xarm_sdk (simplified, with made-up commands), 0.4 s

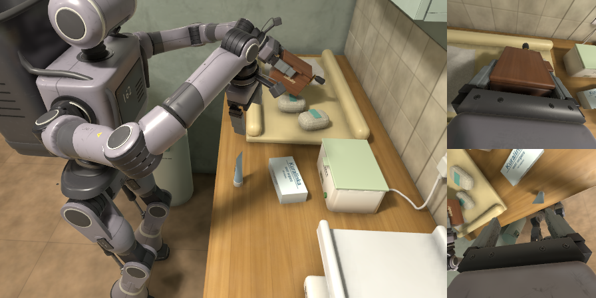R 502 -150 250, 12 29 -95, -35 -89 -31, 94. L 639 244 201, 84 -7 -54, -8 -100 -1, 93. Camera 507 -830 708, -8 76 -65, 99 10 0
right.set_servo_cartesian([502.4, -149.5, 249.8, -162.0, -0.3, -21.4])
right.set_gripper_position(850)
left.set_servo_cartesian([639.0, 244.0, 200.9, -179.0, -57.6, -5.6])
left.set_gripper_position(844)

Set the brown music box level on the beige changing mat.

right.set_servo_cartesian([501.7, -150.0, 250.0, -162.0, -0.3, -21.5])
left.set_servo_cartesian([674.6, 313.0, 180.7, -179.0, -57.7, -1.6])
left.set_gripper_position(488)
